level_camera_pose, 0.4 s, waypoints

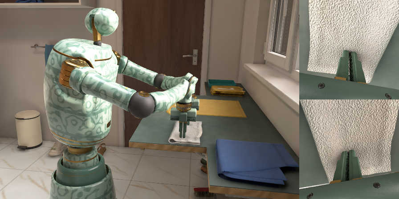R 152 469 1156, 0 100 0, 99 0 -15, 3. L 193 468 1320, 0 100 0, -99 0 17, 4. Base. Camera 1289, 0 26 97, 100 -1 0
R538617539500600500599500485003 L548617580500600500401500517004 B500500500

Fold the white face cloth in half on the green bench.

R538614539500600500599500485007 L548614580500600500401500517007
